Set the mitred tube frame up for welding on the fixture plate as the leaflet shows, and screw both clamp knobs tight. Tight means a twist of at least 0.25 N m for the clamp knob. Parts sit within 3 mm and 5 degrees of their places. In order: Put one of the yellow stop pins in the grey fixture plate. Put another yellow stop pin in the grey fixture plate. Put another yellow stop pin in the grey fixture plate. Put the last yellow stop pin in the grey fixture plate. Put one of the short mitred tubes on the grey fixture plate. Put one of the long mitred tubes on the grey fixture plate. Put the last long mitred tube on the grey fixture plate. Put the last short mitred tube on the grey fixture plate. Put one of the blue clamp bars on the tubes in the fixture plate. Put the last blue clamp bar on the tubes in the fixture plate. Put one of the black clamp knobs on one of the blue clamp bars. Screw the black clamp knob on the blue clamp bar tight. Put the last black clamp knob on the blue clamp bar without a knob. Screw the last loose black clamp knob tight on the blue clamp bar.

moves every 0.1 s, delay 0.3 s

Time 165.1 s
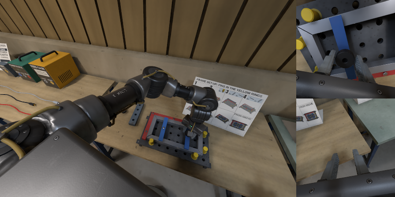C546 R649639238539561569587500451034e635553145 L560659329500600500430500571047e504570339

L500500500500500500460
L500500500500500500490
L500500500500500500490
L500500500500500500490
hold
hold
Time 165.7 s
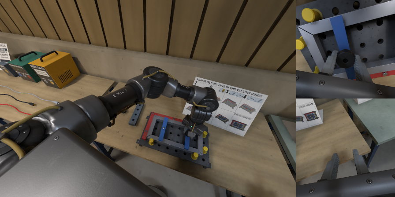C546 R649639238539561569587500451034e635553145 L560659328500600500430500571038e504570338

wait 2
L500500500500522500500e502491500
L500500500500544500500
L500500500500557500500
L500500500500558500500
L500500500500558500500e505484498
L500500500500557500500
L500500500500557500500
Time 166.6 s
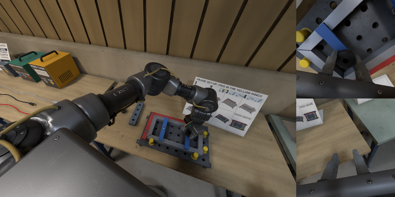C546 R649639238539561569587500451034e635553145 L560659329500600500490500599038e506564338

L500500500500558500500
L500500500500558500500e508482495
L500500500500557500500
L500500499500558500500e506488496
L499500499500557500500e501496498
